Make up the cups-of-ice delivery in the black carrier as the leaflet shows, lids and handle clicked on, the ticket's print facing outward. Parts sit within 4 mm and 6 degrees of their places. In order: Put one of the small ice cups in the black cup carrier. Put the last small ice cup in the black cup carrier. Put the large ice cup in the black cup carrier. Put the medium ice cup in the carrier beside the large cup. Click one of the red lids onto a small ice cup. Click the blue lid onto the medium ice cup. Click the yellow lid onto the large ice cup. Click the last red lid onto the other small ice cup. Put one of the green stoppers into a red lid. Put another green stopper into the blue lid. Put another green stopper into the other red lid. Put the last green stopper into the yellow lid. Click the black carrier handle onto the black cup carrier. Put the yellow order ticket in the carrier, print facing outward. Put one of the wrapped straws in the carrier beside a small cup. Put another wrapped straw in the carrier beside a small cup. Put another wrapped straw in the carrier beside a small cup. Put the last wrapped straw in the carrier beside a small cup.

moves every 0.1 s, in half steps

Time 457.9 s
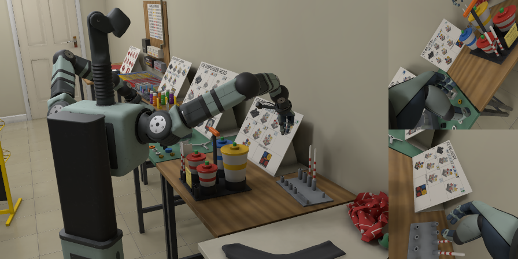C518 R586643665499600499549501587020t513523604i520556606m505556605r492534555e538576586 L439646728500600502403501474054t513494604i518428606m503427605r490427602e362563689

R600530481502490499500
R590526483502490499500
R573520485502492499500
R546512490
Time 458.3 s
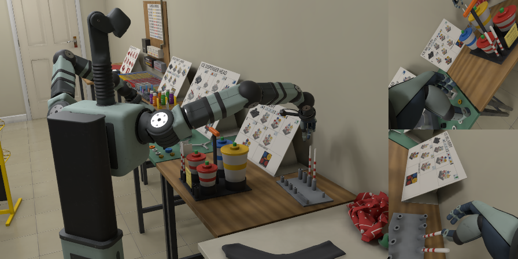C518 R606649661499600500543501590020t513523604i520556606m505556605r492534555e540585598 L440646728500600502403501474054t513494604i518428606m503427605r490427602e362563689

R524506495501498497500
R510500497
R504498496
hold
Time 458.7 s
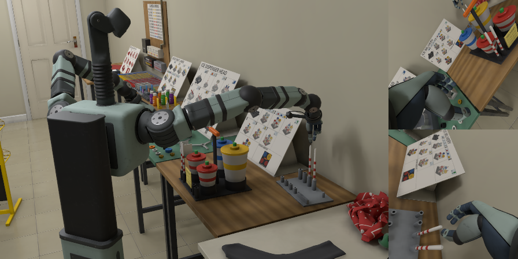C518 R610650660500600500541500591020t513523604i520556606m505556605r492534555e541589601 L439646728500600502403501474054t513494604i518428606m503427605r490427602e362563689

hold
hold
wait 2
R493496499
hold
